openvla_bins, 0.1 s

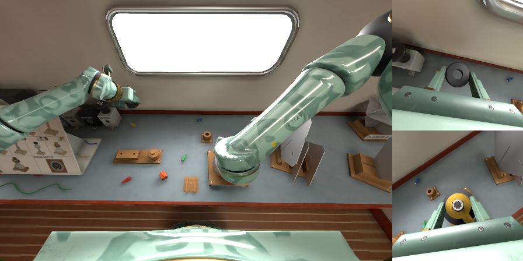R 133 60 451, 26 4 96, 91 33 -26, 57. L -294 -133 594, 2 2 100, 100 1 -2, 53. Base. Head 0 52. Camera 571, 0 -62 -79

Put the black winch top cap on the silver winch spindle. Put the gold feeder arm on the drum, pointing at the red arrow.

128 129 129 128 128 128 109 128 128 128 128 128 128 100 128 128 128 128 128
